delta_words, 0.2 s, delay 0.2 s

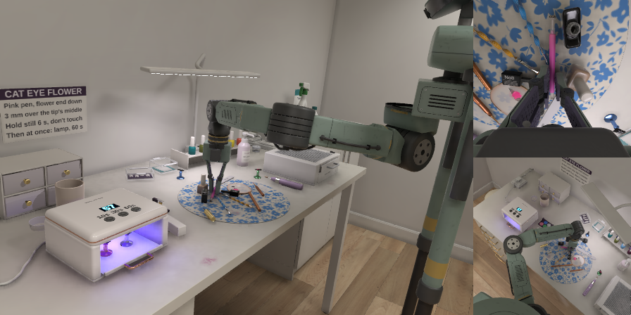R -34 433 1131, 0 100 -1, -100 0 8, 8. Base. Camera 458, 2 28 96, 100 -9 0

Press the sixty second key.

R down 2 tipaway 0 close 2 B500500500
